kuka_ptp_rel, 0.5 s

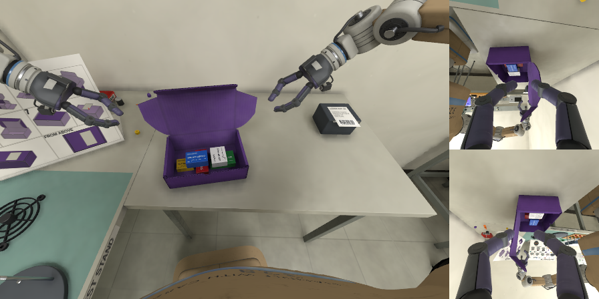R joints 127 40 -135 78 -25 60 -21, 488 -220 992, 0 70 -71, -100 0 0, 33, tips 0 -25 146, 0 25 147. L joints 121 42 -122 74 -45 59 -35, 490 227 991, 0 -71 -71, 100 0 0, 23, tips 0 20 146, 0 -20 146. Torso joints 408. Base. Head -9 50. Camera 107 -11 1272, 63 -10 -77, -15 -99 0

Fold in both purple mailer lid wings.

R: PTP_REL {A1 -5.19, A2 1.01, A3 10.94, A4 2.56, A5 -7.21, A6 -10.60, A7 3.13}
R: GRIP(21.1)
R: SET_thumb({thumb_x 0.0, thumb_y 3.6, thumb_z -0.5})
R: SET_index({index_x 0.0, index_y -6.1, index_z -1.4})
L: PTP_REL {A1 -5.27, A2 -14.24, A3 -6.11, A4 -19.97, A5 4.78, A6 13.08, A7 -4.26}
L: GRIP(23.9)
SET_torso({t1 1.4})
